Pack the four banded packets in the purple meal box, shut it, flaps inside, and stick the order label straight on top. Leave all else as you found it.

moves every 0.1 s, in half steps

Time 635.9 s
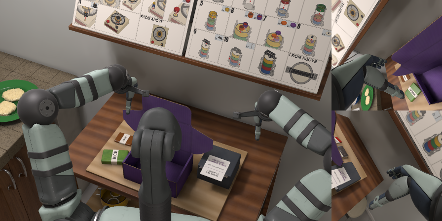C543 R571740493500600501517499599081t513490603i518589604m503590605r489590602e596684409 L472740520500600500483500401081t513510603i518411604m503411605r489410602e427674441

R500498498 L500498498
B500504497
B501513491
L495500497 B503527481
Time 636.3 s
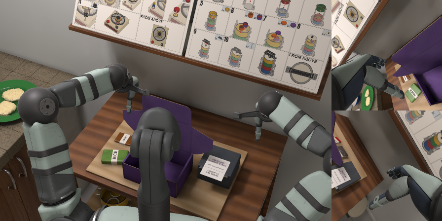C543 R571740492500600501519499598081t513490603i518589604m503590605r489590602e595684408 L473739521499600500482500402081t513510603i518411604m503411605r489410602e426674442

B505539473
B506550466
R488498500 B507557461
B508562457
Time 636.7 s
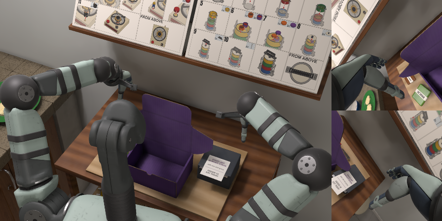C543 R560740490500600501529499596081t513490603i518589604m503590605r489590602e578684405 L466740529500600500471500404081t513510603i518411604m503411605r489410602e413674455

B508561457
B508558458
B507553462
B506543469
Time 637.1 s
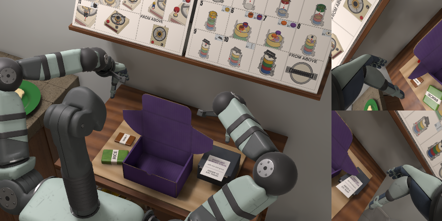C543 R550740489501600501540499592081t513490603i518589604m503590605r489590602e558684401 L461740539500600500460500408081t513510603i518411604m503411605r489410602e400674471

L503498497 B504533477
B502520486
hold
hold
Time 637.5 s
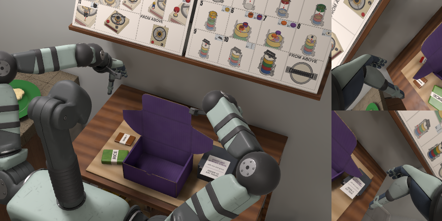C543 R547740489501600501543499590081t513490603i518589604m503590605r489590602e549685401 L460740542500600500457500410081t513510603i518411604m503411605r489410602e395674478

hold
hold
hold
hold
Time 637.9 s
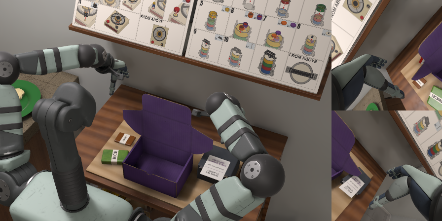C543 R548740489500600501543499590081t513490603i518589604m503590605r489590602e550684401 L461740542500600500457500410081t513510603i518411604m503411605r489410602e396674478

hold
hold
hold
R497502499500486500500t500502501i500498501m500498500r500498500 L499502494501514502500t500498501i500502501m500502500r500503500
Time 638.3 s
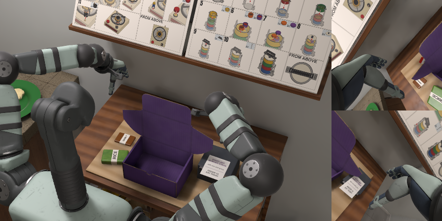C543 R548740489500600501542499591081t513490603i518589604m503590605r489590602e550684401 L461740542499600500456500410081t513510603i518411604m503411605r489410602e395674478

R491506504499470498500t500506501i500494501m500494500r500494500 L499506492501530502500t500495501i500506501m500506500r500506500
R485510507498454496500t500509501i500491501m500491500r500491500 L495512489503546503500t500491501i500509501m500509500r500509500
R484512507500444496500t500510500i500490500m500490500r500490500 L496514486503556503500t500490500i500510500m500510500r500510500
R484512507500440496500t500510500i500490500m500489500r500490500 L496514486503560503500t500489500i500510500m500511500r500510500
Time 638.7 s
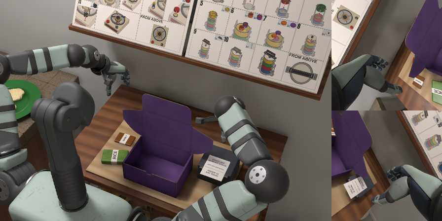C543 R545743491503600501509499600066t513500604i518578605m503579605r490579602e553688399 L460742540498600503428500430065t513500604i518422605m503421605r490421602e389676480

R484512507500438496500t500510500i500490500m500489500r500489500 L498514486505562502500t500490500i500510500m500511500r500510500
R484512507500438496500t500509500i500495500m500497500r500494500 L498514486505562502500t500491500i500505500m500503500r500506500
R484512509502438495500t500501500i500501500m500499500r500499500 L496516486505562502500t500499500i500499500m500501500r500501500
R484514507503438497500t500501500i500499500m500498500r500499500 L496514486505562502500t500499500i500501500m500502500r500502500
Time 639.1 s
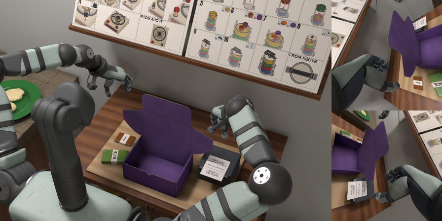C543 R542746493506600503464499593052t513508604i518572606m503573605r490572602e555691400 L460746537498600508405501469052t513492604i518428605m503427605r490428602e384680483

R484514507503438497500t500510500i500494500m500496500 L496514486507562501500t500490500i500506500m500504500
R484514507503440497500t500501500i500499500m500499500 L498514486506560499500t500499500i500501500m500501500r500501500
R484512507503440497500t500503500i500498500m500498500r500499500 L499514487504562500500t500497500i500502500m500502500r500501500
R484512509505438496500t500496500i500501500m500499500e493508543 L499514487504562500500t500504500i500499500m500501500
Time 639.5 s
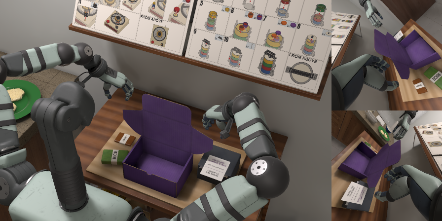C543 R539749495507599508427499569045t513512605i518569606m503570605r490571602e555692406 L460749535502599512401501514045t513488605i518431606m503430605r490430602e383683487

R484514509505438496500e489508549 L501514488505560498500
R484514509504438498500i500501500 L504514489505562498500i500499500
R484512509504440498500 L505514491504562498500
R485512511506438499500 L506512495504562498500
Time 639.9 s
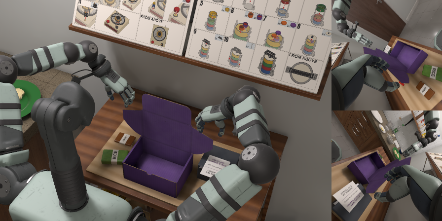C543 R536752498504599514405500530048t513509605i518569606m503569605r490570602e552693416 L462752533509599512417501556047t513491605i518431606m503431605r490430602e389687491

R486514513506438499500 L509514496504560498500
R484514514504440500500 L514514498503560497500
R483514516504440500500 L518514501503562497500
R484514518504440500500 L520514504503560497500
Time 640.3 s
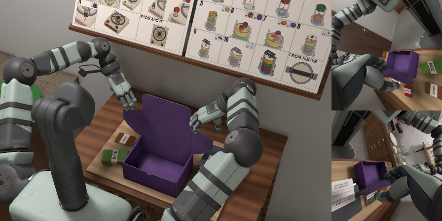C543 R533755502497598518401499486048t513509605i518570606m503569605r490570602e545694428 L465755534516598509450501586047t513491605i518430606m503431605r490430602e399692497

R487512519504442500500 L522512505503558497500
R488510517504452500500 L520510504503548497500
R491508513503466501500 L515508504502534499500
R494502505503482501500 L506502499502518499500
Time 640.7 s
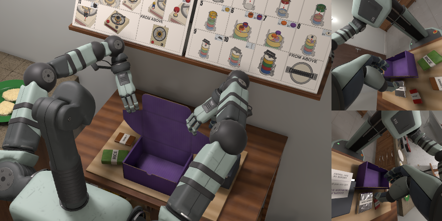C543 R531757506491598518410500457048t513509605i518570606m503569605r490570602e538698440 L469757535520598505477500597047t513491605i518430606m503431605r490430602e411701501

hold
L498498495
hold
hold
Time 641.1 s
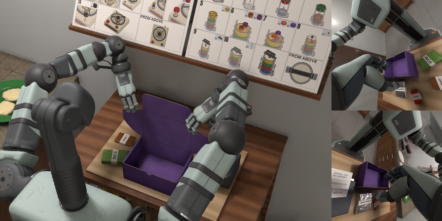C543 R530757506491598519411500455048t513509605i518570606m503569605r490570602e537699440 L469757535521598505480500598047t513491605i518430606m503431605r490430602e411701501

hold
R496526500500502500500 L505524496500498500500
R491550500500504500500 L507548492500496500500
R490564502500506500500 L510562489500494500500
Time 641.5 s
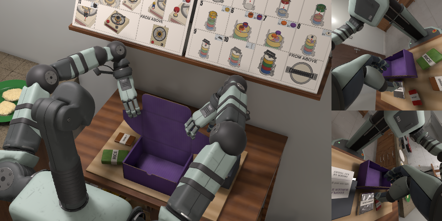C543 R529764507491598519410500457048t513509605i518570606m503569605r490570602e538701441 L471764534520598505478500598047t513491605i518430606m503431605r490430602e412703502

R488562503500508500500 L510560489500490500500
R488540499500518500500 L506540489500480500500
R489516494500530500500 L501516488500470500500
R490500492502536499500 L501500487500464500500
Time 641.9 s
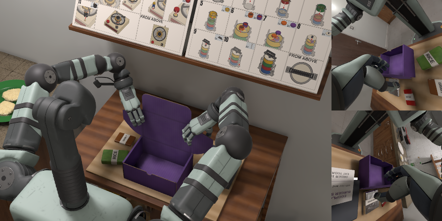C543 R528772507493598519405500468048t513509605i518570606m503569605r490570602e541703440 L472772533519598507465500594047t513491605i518430606m503431605r490430602e411702502

R491498491502536499500 L501498487500464500500
R492496493500536500500 L500498489500464500500
R491500495500538500500e528504474 L500500491500464500500e469484494
R489500494500538500500e529506472 L501500488500464500500e469486494
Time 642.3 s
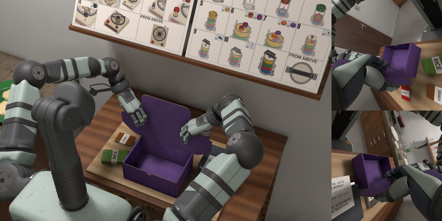C543 R526772506500598521400500498048t513509605i518570606m503569605r490570602e547701433 L472772531516598512439500579048t513491605i518430606m503431605r490430602e404697500

R488498492500536500500e524504471 L502498484502464499500
R485498491500536500500e521502473 L503498483502462499500
R485498491500536500500e519502474 L503498483500464500500
R483500492500536500500e516502477 L505498482500464500500
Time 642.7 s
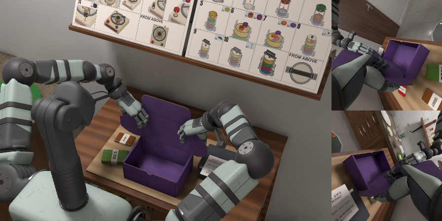C543 R524772504505598520403500525049t512508605i518570606m503569605r490570602e552701426 L473772528512598516420500560048t513492605i518430606m503431605r490431602e398693498

R481500491500536500500e512502479 L506498480500464500500r499499500
R474498492502536499500t500501500e510500482 L508498474500464500500
R468498493501534497500r499500500 L513500470500466500500t500499500
R452498495499524498500t500502500 L526498460500476500500
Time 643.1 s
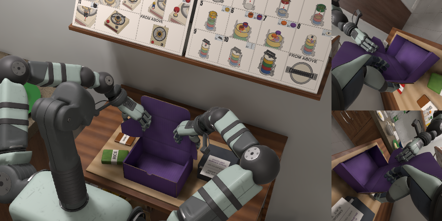C543 R518771503510598518412500548049t512508605i518570606m503569605r489570602e554701421 L475772523508598519408500538049t513492605i518430606m503431605r489430602e395690495

R438500499500512500500 L538500454500488500500t500498500
R437500511500504500500 L548500461
R453500517r501500500 L543500474
R491500504 L508498494
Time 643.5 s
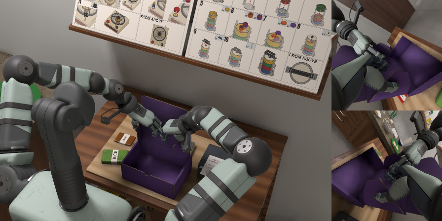C543 R508772506511598517414500551047t512508605i518570606m503566605r489570602e550699426 L483772517507598519406499535047t512492605i518430606m503435605r489430602e401688494

R528498485t501503500m500502500 L470496511t500497500m500497500r501500500
R554494480500494500500m500503500 L448494530502506499500
R564488482500488500500 L446488540502510499500
R557472485500488500500t500500499 L452474535500512500500t500499500
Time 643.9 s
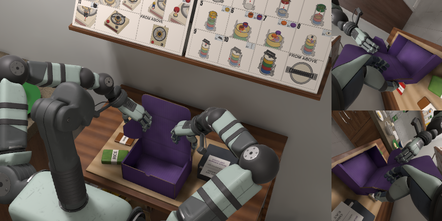C543 R519770502509598518411500547047t513511605i518570606m503570605r490570602e554700421 L474770523508598519408500540047t513490605i518430606m503430605r490430602e395689494

R541456484500492500500t500499500e508492474 L461458520501510502500t500501500
R526448480500500500500 L468448508501500502500
R515452480499508498500 L475452498500492500500
R507470486499508498500 L485468496500492500500
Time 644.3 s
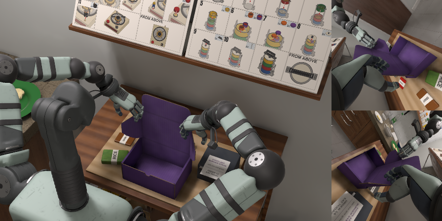C543 R524760499510598518412500548048t513509604i518570606m503570605r490570602e555697414 L468760525508598519408500539048t512490605i518430606m503430605r490430602e389685490

R500488496
hold
hold
hold
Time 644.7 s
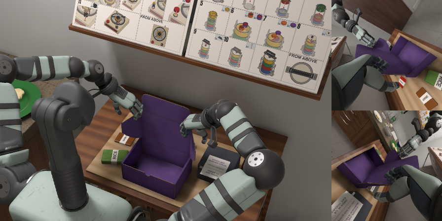C543 R524760499510598518412500548048t513509605i518570606m503570605r490570602e555696414 L468760525507598519408499538048t512490605i518430606m503430605r490430602e389685489

Rt500495500i500507499m500503500r500501500
Rt500481499i500520496m500514498r499508499
Rt500468492i500529492m500526494r500517498
Rt498469487i500532485m500533488r500527493
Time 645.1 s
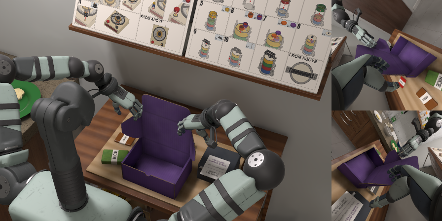C543 R524760499510598518412500548081t513485601i518594600m503589602r489582601e555696414 L468760525508598519408499538048t512490605i518430606m503430605r490430602e389684489

Rt499478486m500527488r500528490
Rt500488490i500511492m500516491r500524488
Rt501495495
hold
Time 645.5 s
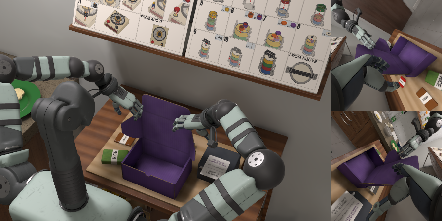C543 R524760499510598518412500548081t512469590i518609590m503610591r489609590e555696414 L468760525508598519408499538048t512490605i518430606m503430605r490430602e389684489

R502498495501498502500t500502501i500499501m500498502r500497502 L496498495499498498500t500502500i500498500m500499500r500498500
R524494480506488508500t500504504i500496504m500495504 L483492492498484496500t500506500i500495500m500495500r500495500e472504497
R550488471509478516500t500502502i500499501m500499500 L468486488496470495500t500509500i500492500m500492500r500492500
R576488489511474524500t500499500i500499501m500499501r500499501 L457482487494454492500t500511500i500490500m500490500r500490500
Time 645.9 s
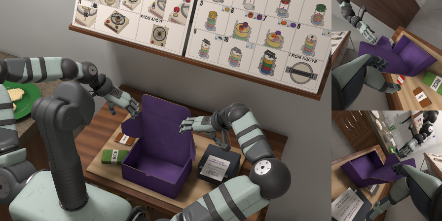C543 R531759496500597523408491538081t513472592i518608592m503608593r490606591e558699409 L464758524507598518403503524061t512497605i518424606m503424605r490423602e383684488

R591496522510474526500t500501501i500499501 L452484491494442492500t500511500i500490500m500489500r500490500
R575520563507478521500t500501500i500497502m500498501 L455496503494436492500t500511499i500492500m500489500r500489500
R538540595504484514500t500500499i500498501m500498501 L460510514495436494500i500493499m500492500r500492500
R496556603501488506500t500500499 L466526518493436494500i500496499
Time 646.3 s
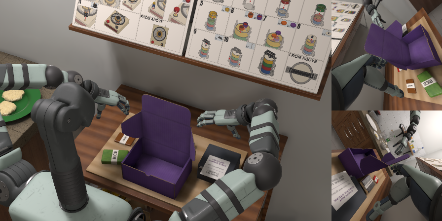C543 R544764510483595525406477524081t513472591i518605593m503606594r490607592e557709423 L455759525505598517403509478081t512509604i518413605m503412606r490411602e372684482

R466562594501490502500t500503502i500498501 L473538512492436497500t500502499
R445566582499490498500t500500501i500500501 L482550504493436499500
R437568570501492497500i500501500 L489560500493436499500m500499500
R432576557501494497500t500502502i500499501m500498501 L495572498493436499500
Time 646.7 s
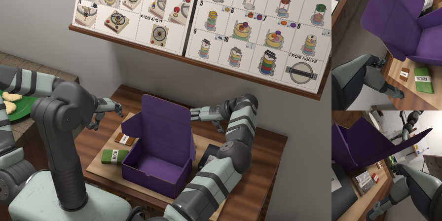C543 R533779527482596524404478517081t513472593i518605594m503606595r490607592e545723445 L451770526499599512424508436081t512510603i518411604m503411606r490410602e377682483

R429582547501496497500t500500499i500499500m500501500 L498582496490436498500
R430588530502500499500t500501500i500500499m500501500 L502588495490436498500
R433588513i500501499m500501500 L503590492492436497500e619532540
R448574497501504502500t500500501 L504590489491436495500e618546539
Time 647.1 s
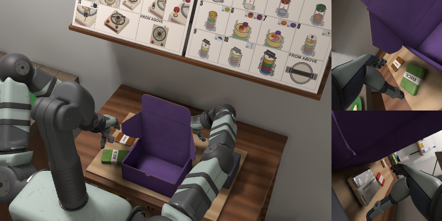C543 R520796534483596523404479517081t513473593i518605594m503606595r490607592e535735453 L451787526497600506455504411081t512510603i518411604m503410606r490410602e400685491

R463556491501506502500 L502588490493438494500e613556532
R481528491503504501500 L503574492495448494500
R493508494 L503554492496462495500
L499528494497478497500
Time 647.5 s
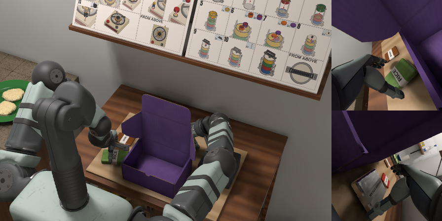C543 R515804533483595525404478519081t513473594i518605593m503606595r490607592e536738452 L452803524500600500491500400081t512510603i518411604m503410606r490410602e419695496

hold
hold
L497498499
hold
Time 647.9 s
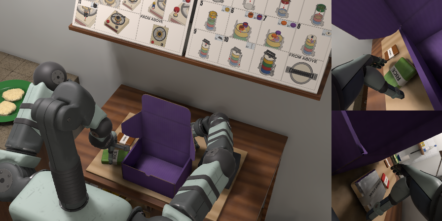C543 R515803533483595525404478519081t513473594i518605593m503606595r490607592e536738452 L452804524500600499495499400081t512510603i518411604m503410606r490410602e420696496

hold
R498498495
hold
hold
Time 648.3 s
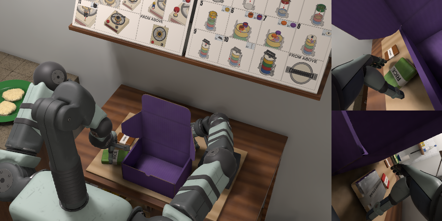C543 R515803533483595525404478519081t513473594i518605593m503606595r490607592e537738452 L452804524500600499494499400081t512510603i518411604m503410606r490410602e420696496

hold
hold
R498498496
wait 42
R503514492499502492500t500502501i500499501m500498502r500498501 L497514499t500493502i500502501m500502500r500501500
R506528489497502484500t500505503i500496503m500494504r500495504 L497530499t500489502i500505501m500505500r500505500
R501536493495502480500t500509506i500492506m500491506r500491506 L498538501502498499500t500487501i500508501m500508500r500508500
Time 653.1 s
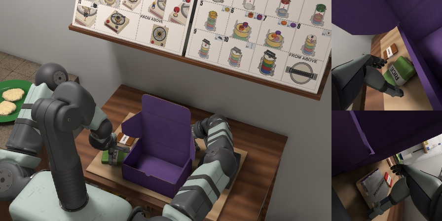C543 R516806532487596524404482520081t513474594i518605594m503605596r490605592e537737452 L451806524500600499495499400081t512507604i518413605m503411606r490411602e421698497

R494534496495502480500t500510507i500490507m500489507r500490507 L498534501t500488500i500509500m500510500r500510500
R495522498i500489507m500489506r500489507 L498520501t500490500i500510500m500511500r500510500
R497506497500500496500t500505502i500489506m500489504r500489505 Lt500501500i500510500m500511500r500511500
Rt500505502i500489504m500489502r500489503 Li500510500m500512500r500511500
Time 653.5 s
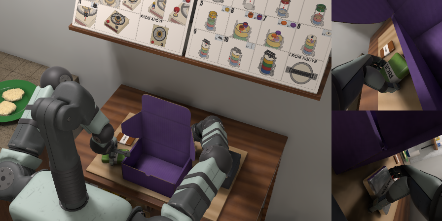C543 R515812532497598522402493521081t513485601i518592603m503590604r490591601e534737454 L451812525500600500495500400057t512495605i518426606m503423605r490425602e423702498

Rt500508503i500498501m500489501r500489501 Li500499500m500511500r500502500
Rt500502501i500501499m500494500r500495500 Lt500491500i500499500m500497500r499500500
Rt500504501i501500500m500501500 Lt500486500i500501500m500497500r500501500
Rt501508502i500495501m500499500 Lt501484500i500505500m500498500r500501500
